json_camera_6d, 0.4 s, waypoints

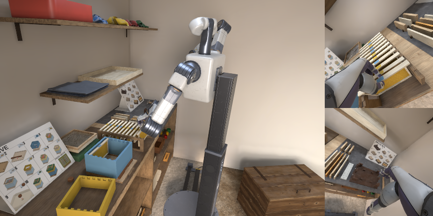R 169 -307 1847, -5 93 36, -86 -22 46, 96, tips 15 -12 123, 21 106 124, 4 106 125, -13 107 122, -28 104 102. L -148 149 1495, -4 93 36, 97 13 -22, 2, tips 15 -34 124, 16 -58 126, 7 -44 66, -10 -41 59, -21 -41 53. Base. Camera 835, 5 -93 -36
{"right": {"position": [0.169, -0.307, 1.847], "rotation": [-0.505, 0.289, -0.813, -0.862, -0.223, 0.456], "gripper": 0.096, "thumb": [0.015, -0.012, 0.123], "index": [0.021, 0.106, 0.124], "middle": [0.004, 0.106, 0.125], "ring": [-0.013, 0.107, 0.122], "little": [-0.028, 0.104, 0.102]}, "left": {"position": [-0.148, 0.149, 1.495], "rotation": [0.255, -0.335, 0.907, 0.966, 0.130, -0.223], "gripper": 0.002, "thumb": [0.015, -0.034, 0.124], "index": [0.016, -0.058, 0.126], "middle": [0.007, -0.044, 0.066], "ring": [-0.010, -0.041, 0.059], "little": [-0.021, -0.041, 0.053]}, "base": [0.000, 0.000, 0.000]}

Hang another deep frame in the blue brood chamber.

{"right": {"position": [0.169, -0.307, 1.847], "rotation": [-0.505, 0.289, -0.813, -0.862, -0.223, 0.456], "gripper": 0.096, "thumb": [0.015, -0.012, 0.123], "index": [0.021, 0.106, 0.124], "middle": [0.004, 0.106, 0.125], "ring": [-0.013, 0.107, 0.122], "little": [-0.028, 0.104, 0.102]}, "left": {"position": [-0.146, 0.077, 1.465], "rotation": [0.255, -0.334, 0.907, 0.966, 0.130, -0.224], "gripper": 0.000, "thumb": [0.016, -0.042, 0.122], "index": [0.017, -0.050, 0.123], "middle": [0.006, -0.045, 0.064], "ring": [-0.011, -0.042, 0.058], "little": [-0.021, -0.041, 0.053]}, "base": [0.000, 0.000, 0.000]}
